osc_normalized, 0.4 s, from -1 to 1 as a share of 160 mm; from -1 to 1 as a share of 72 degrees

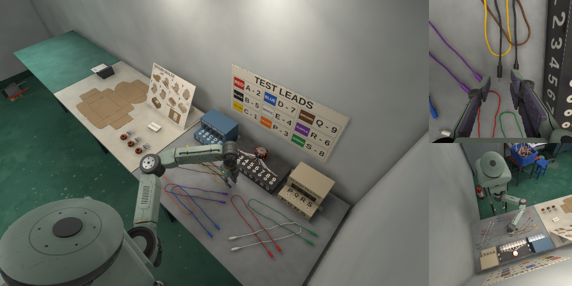R 737 7 69, 0 0 -100, 99 -12 0, 36. Base. Camera 262 -396 1122, 44 46 -77, 69 -73 -4

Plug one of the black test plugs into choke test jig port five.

[0.006, 0.089, -0.217, 0.001, 0.001, -0.027, 0.73, 0.000, 0.000, 0.000]
